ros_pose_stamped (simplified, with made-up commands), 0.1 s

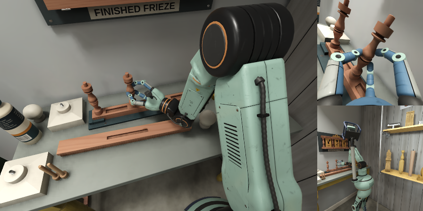R 531 156 115, 75 66 0, 66 -75 1, 34, tips 0 -27 147, 20 9 146, -21 13 146. Base. Head -17 49. Camera 43 188 560, 63 -19 -75, -29 -96 0
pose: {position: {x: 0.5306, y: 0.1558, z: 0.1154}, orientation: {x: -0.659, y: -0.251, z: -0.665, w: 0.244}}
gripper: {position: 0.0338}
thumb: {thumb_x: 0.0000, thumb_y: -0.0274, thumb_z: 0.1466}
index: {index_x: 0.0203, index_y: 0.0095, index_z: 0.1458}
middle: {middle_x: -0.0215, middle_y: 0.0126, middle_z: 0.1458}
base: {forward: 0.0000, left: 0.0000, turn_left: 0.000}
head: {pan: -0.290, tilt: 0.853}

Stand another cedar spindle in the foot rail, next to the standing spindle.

pose: {position: {x: 0.5306, y: 0.1558, z: 0.1123}, orientation: {x: -0.661, y: -0.253, z: -0.663, w: 0.242}}
gripper: {position: 0.0191}
thumb: {thumb_x: 0.0000, thumb_y: -0.0142, thumb_z: 0.1416}
index: {index_x: 0.0113, index_y: 0.0004, index_z: 0.1408}
middle: {middle_x: -0.0145, middle_y: 0.0036, middle_z: 0.1428}
base: {forward: 0.0001, left: 0.0000, turn_left: 0.000}
